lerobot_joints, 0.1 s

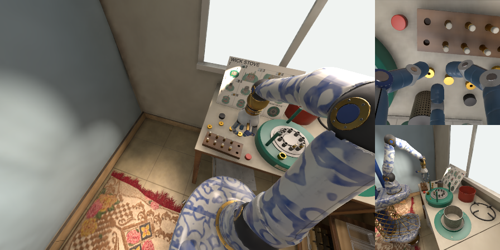R joints 18 16 28 118 -11 50 -43, 428 42 949, -1 -2 -100, 51 86 -2, 25, tips 0 -21 147, 18 10 146, -18 10 147. Torso joints 499. Base. Camera -5 173 1520, 55 18 -81, 32 -95 0
{"j1.pos": 17.7, "j2.pos": 15.6, "j3.pos": 28.1, "j4.pos": 117.6, "j5.pos": -10.6, "j6.pos": 50.1, "j7.pos": -42.9, "grip.pos": 18, "thumb_x.pos": 0.0, "thumb_y.pos": -20.8, "thumb_z.pos": 146.7, "index_x.pos": 17.9, "index_y.pos": 10.0, "index_z.pos": 146.3, "middle_x.pos": -18.0, "middle_y.pos": 10.4, "middle_z.pos": 146.6, "t1.pos": 499.4, "forward.pos": 0.0, "left.pos": 0.0, "turn_left.pos": 0.0}

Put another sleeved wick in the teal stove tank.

{"j1.pos": 14.7, "j2.pos": 19.9, "j3.pos": 27.0, "j4.pos": 120.1, "j5.pos": -13.7, "j6.pos": 43.6, "j7.pos": -38.4, "grip.pos": 18, "thumb_x.pos": 0.0, "thumb_y.pos": -21.5, "thumb_z.pos": 146.3, "index_x.pos": 18.3, "index_y.pos": 9.6, "index_z.pos": 146.8, "middle_x.pos": -18.1, "middle_y.pos": 10.4, "middle_z.pos": 146.6, "t1.pos": 499.4, "forward.pos": 0.0, "left.pos": 0.3, "turn_left.pos": 0.0}
